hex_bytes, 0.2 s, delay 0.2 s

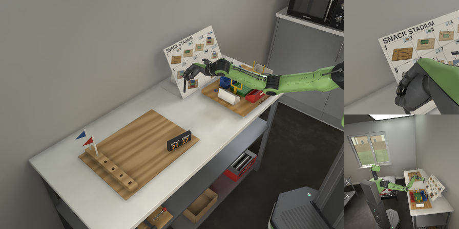R 69 893 1341, -76 65 -10, -15 -2 99, 6, tips 15 37 124, 21 58 125, 4 58 125, -12 52 122. Base. Camera 1917, 0 65 76, 100 0 0

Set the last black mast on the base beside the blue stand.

800800800800800800FFF8008008008008008008008008008008008005E681073B
